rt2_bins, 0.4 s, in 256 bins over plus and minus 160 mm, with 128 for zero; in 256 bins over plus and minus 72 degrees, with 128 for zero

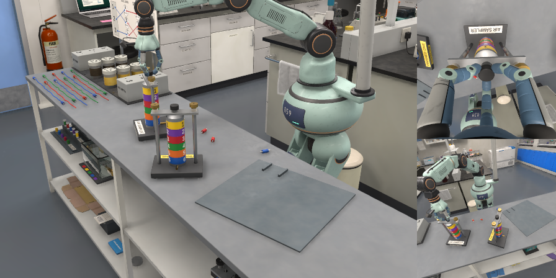R 624 -231 260, 1 -1 -100, -68 -73 0, 23, tips 0 -19 146, 17 9 146, -17 10 146. Base. Camera 1161 1389 783, -40 -81 -44, -89 45 -2

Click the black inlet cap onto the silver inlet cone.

0 128 128 123 128 128 128 240 128 128 128 128 128 128 128 128 128 128 128 128
